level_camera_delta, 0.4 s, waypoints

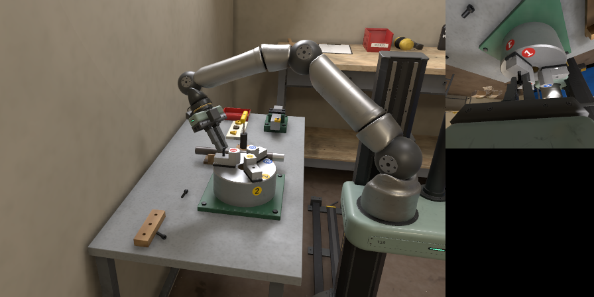R -4 514 1075, 45 77 -45, 71 -1 70, 12. Base. Camera 677, 0 44 90, 100 0 0

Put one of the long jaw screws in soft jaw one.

R500510500500500500515 B500500500
